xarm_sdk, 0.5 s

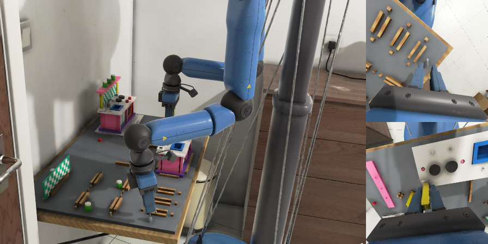R 310 -93 893, 0 0 -100, 0 100 0, 22. L 265 378 831, -15 -8 -98, -45 89 0, 20. Base. Camera 36 1354 1536, 14 -91 -40, -98 -18 7
right.set_servo_cartesian([310.3, -92.9, 893.3, 179.9, 0.3, -179.9])
right.set_gripper_position(195)
left.set_servo_cartesian([265.0, 378.3, 831.3, -179.8, -10.1, -153.0])
left.set_gripper_position(178)
base.move(0.0, 0.0, 0.0)

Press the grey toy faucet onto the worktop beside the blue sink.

right.set_servo_cartesian([338.3, -102.7, 947.1, 179.8, 0.2, -180.0])
right.set_gripper_position(249)
left.set_servo_cartesian([263.7, 380.0, 835.0, -179.8, -10.1, -141.8])
base.move(-0.1, 0.0, 0.0)
